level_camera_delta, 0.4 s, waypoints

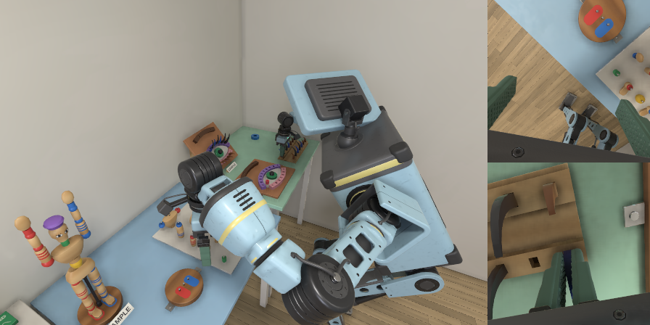R 220 717 1261, 0 100 0, -46 0 -89, 8. L -94 495 429, -1 100 0, -9 0 100, 110. Base. Camera 1492, 0 53 85, 100 1 0

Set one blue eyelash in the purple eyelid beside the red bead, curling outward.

R497474497500499500492 L500500500 B500500500
